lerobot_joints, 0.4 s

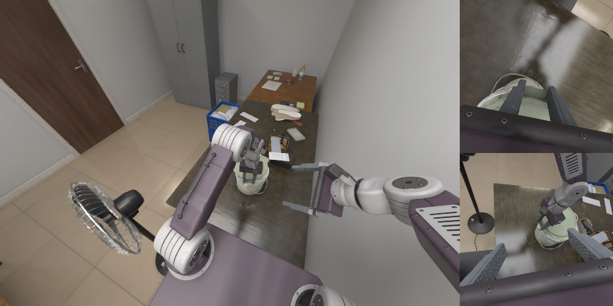R joints 3 -18 133 49 55 52, 334 -43 511, 33 60 -73, 91 2 42, 110. L joints -7 51 87 2 45 22, 479 130 222, -6 -1 -100, -27 96 0, 39. Torso joints 778. Camera 14 33 940, 62 28 -73, 41 -91 0
{"right_j1.pos": 3.5, "right_j2.pos": -17.8, "right_j3.pos": 132.6, "right_j4.pos": 48.6, "right_j5.pos": 55.0, "right_j6.pos": 51.6, "right_grip.pos": 100, "left_j1.pos": -7.1, "left_j2.pos": 51.3, "left_j3.pos": 86.8, "left_j4.pos": 1.5, "left_j5.pos": 45.2, "left_j6.pos": 21.8, "left_grip.pos": 35, "t1.pos": 778.3}

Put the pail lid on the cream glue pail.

{"right_j1.pos": 3.5, "right_j2.pos": -17.8, "right_j3.pos": 132.6, "right_j4.pos": 48.7, "right_j5.pos": 55.0, "right_j6.pos": 51.5, "right_grip.pos": 100, "left_j1.pos": -8.9, "left_j2.pos": 52.2, "left_j3.pos": 86.7, "left_j4.pos": 2.3, "left_j5.pos": 44.0, "left_j6.pos": 22.1, "left_grip.pos": 0, "t1.pos": 778.3}
